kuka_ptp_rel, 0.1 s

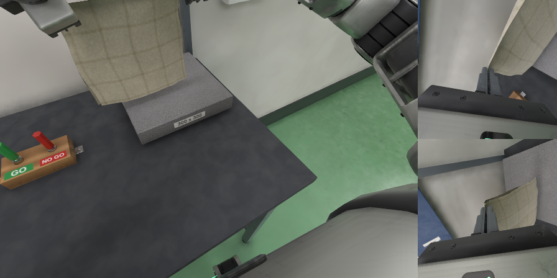R joints 81 42 -59 105 -133 78 -42, 597 -174 324, 82 10 -56, -56 -6 -83, 2. L joints 121 21 -108 102 -121 72 -165, 570 52 322, 83 4 -55, -53 -25 -81, 2. Torso joints 409. Base. Head -24 52. Camera 109 -31 455, 56 -25 -79, -41 -91 0

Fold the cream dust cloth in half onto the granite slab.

R: PTP_REL {A1 -0.08, A2 -1.37, A3 -0.24, A4 -5.01, A5 -0.90, A6 -3.79, A7 -2.44}
R: GRIP(0.0)
L: PTP_REL {A1 -1.86, A2 -1.84, A3 -0.15, A4 -5.17, A5 -1.67, A6 -2.70, A7 -0.20}
L: GRIP(0.2)
